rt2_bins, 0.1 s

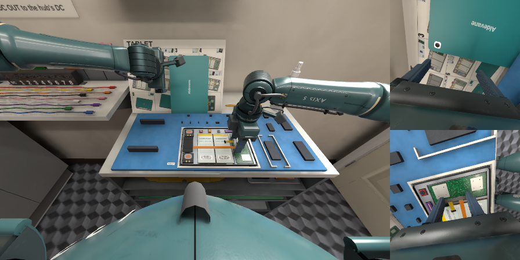R 396 -145 31, 1 1 -100, -100 1 -1, 50. L 623 126 175, 87 0 -50, -50 0 -87, 110. Base. Head 0 46. Camera 110 0 388, 70 0 -72, 0 -100 0

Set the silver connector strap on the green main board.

0 128 128 128 128 128 128 104 128 128 128 128 128 128 1 128 128 128 128 128
